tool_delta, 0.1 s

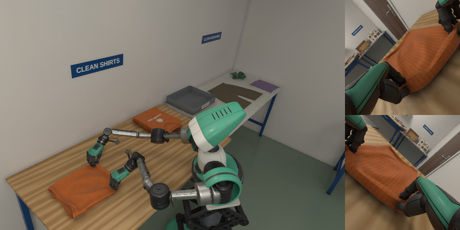R -367 1128 1181, -9 98 -17, -48 -20 -86, 4, tips 16 33 125, 20 53 126, 6 53 127, -13 48 122, -28 49 110. L -210 1135 1031, -14 99 -10, 84 17 51, 5, tips 17 -31 125, 21 -52 126, 3 -52 126, -13 -48 122, -28 -49 110. Base. Camera 1964, 6 51 86, 99 -11 0

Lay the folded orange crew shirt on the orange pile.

R500503485499500501496t503537483i500479491m499487494r500499500l500500500 L499496485501500500495t502467486i498521490m502512495r500501500l500500500 B500500500
